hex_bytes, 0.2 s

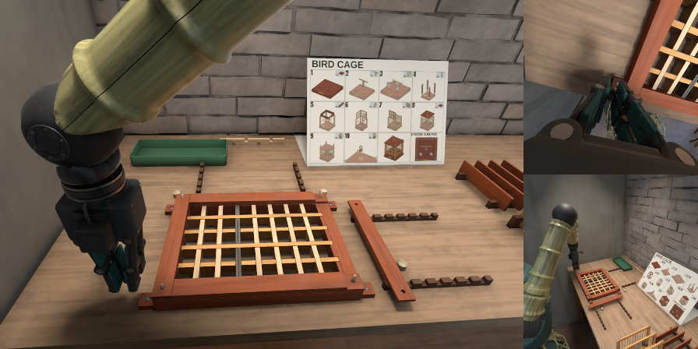R -183 364 271, 0 100 0, 100 0 8, 13. Camera 450, 2 57 82, 100 -4 0

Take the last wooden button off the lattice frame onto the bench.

80162B9037F67FD805FF7
